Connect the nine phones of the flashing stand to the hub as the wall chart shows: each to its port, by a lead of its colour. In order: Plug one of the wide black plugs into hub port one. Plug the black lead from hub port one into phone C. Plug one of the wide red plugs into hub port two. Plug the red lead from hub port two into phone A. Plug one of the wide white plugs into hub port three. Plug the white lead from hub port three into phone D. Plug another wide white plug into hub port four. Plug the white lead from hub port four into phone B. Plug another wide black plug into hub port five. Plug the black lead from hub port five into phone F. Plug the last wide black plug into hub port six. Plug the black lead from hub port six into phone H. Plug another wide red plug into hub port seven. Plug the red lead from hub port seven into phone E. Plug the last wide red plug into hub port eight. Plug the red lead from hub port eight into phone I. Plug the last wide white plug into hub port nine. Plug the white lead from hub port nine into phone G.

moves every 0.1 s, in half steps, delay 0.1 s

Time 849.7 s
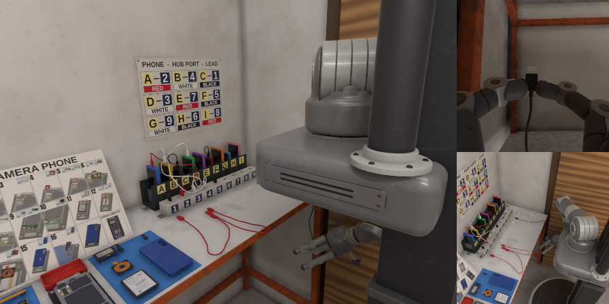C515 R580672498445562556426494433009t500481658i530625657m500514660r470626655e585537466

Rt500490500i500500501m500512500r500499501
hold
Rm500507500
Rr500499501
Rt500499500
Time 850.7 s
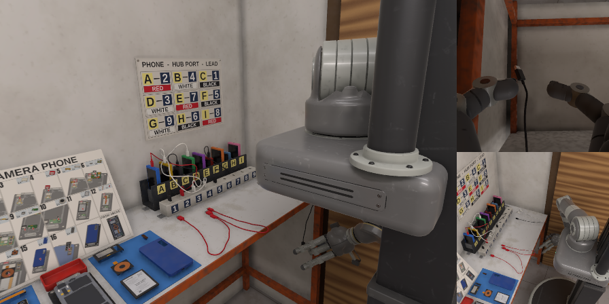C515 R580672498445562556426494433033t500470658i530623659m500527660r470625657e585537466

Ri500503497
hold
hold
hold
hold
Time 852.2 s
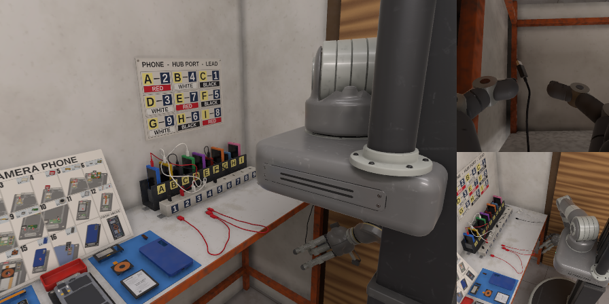C515 R580672498445562556426494433033t500470658i530622659m500527660r470625657e585537466

hold
Rt500501500i500502498m500499500
R506500494t500502499m500497499
R509500489500502500500t500505498i500499500m500491497r500497502
R509498485498508496500t500502499i500503497m500497499r500499500
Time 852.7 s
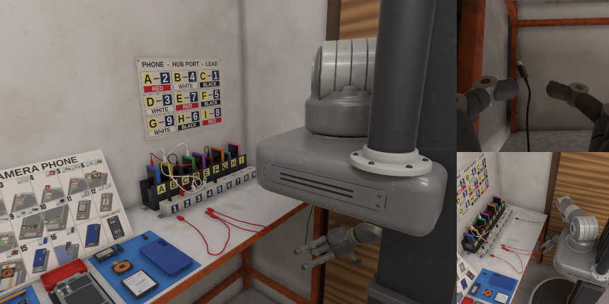C515 R581672497445562556426494433031t500471658i530621660m500526660r470625657e586537466

R505498484493516491500t500506498i500501499m500492497r500498502
R497498489492524490500t500499501i500506495m500500501r500502498
R491498492490528489500t500502499i500502498m500495499r500497503
R488498493490530489500t500499501i500505496m500505502r500501499
R488498493491530488500i500504496r500505496
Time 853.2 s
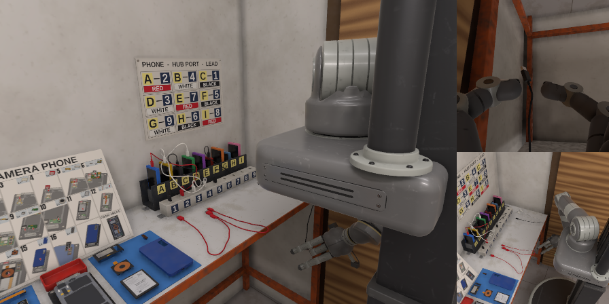C515 R581672494462569561413496450021t500475657i530621661m500519658r470620661e583531469

R490498494493526491500t500499501i500505496m500505502r500505496
R491498495496518495500i500505496r500503497
R498498496498508496500
R498500499i500501499
Ri500501499r500503497
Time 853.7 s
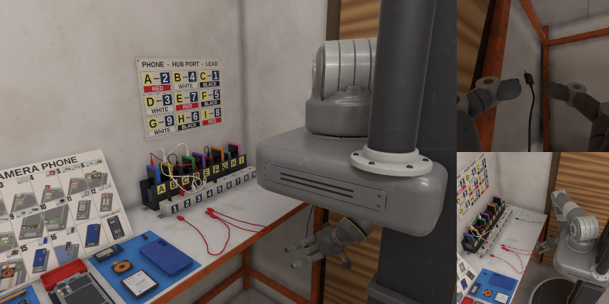C515 R579672493477574563406500466026t500474658i530624658m500524660r470622659e578526472

hold
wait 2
R503500499502496497500
R507500500504490493500
R511502497506482490500
R514502499508476486500
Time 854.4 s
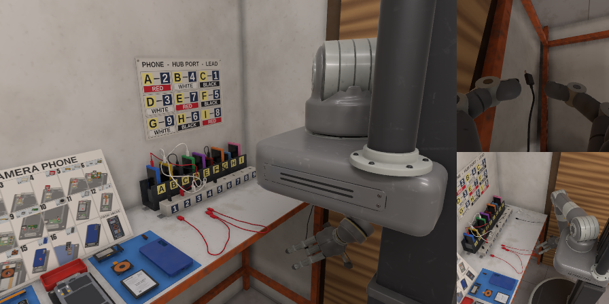C515 R580672493477574563408503462027t500474658i530623658m500524660r470622659e577526472

R513502501510474483500
R508504507510472483500
R495506520510472483500
R485506533510472483500
R478508540510474483500
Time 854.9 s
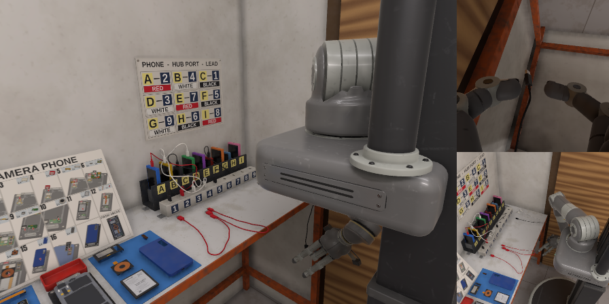C515 R582673495471572563422521441027t500474658i530623658m500524660r470622659e573531472

R475510541509476485500
R480508533505480487500
R485504521505488491500
R492500509502494497500
R499500502
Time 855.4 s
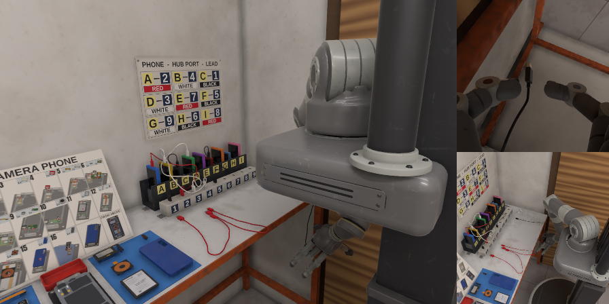C515 R576675504468571562440535428027t500474658i530623658m500524660r470622659e563534473

hold
hold
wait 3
R503500499
hold
hold
